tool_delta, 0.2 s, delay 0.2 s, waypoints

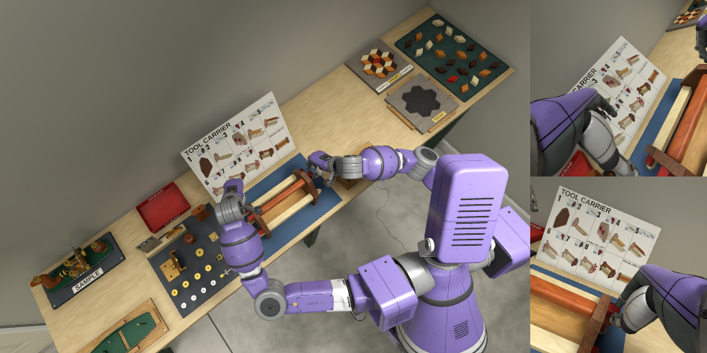R 86 1175 468, -21 97 -11, -55 -2 83, 1, tips 15 36 124, 16 59 125, 6 46 62, -10 43 55. L -167 1106 358, 0 100 0, 12 0 -99, 60, tips 15 4 124, 15 -98 125, 6 -43 74, -10 -40 66. Base. Camera 1349, -7 93 36, 100 8 0

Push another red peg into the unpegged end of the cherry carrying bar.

R498500510500497500499t504531485i506470484m501499501r500500500 L500500500501500500500t500500500m500500500r500500500 B500500500
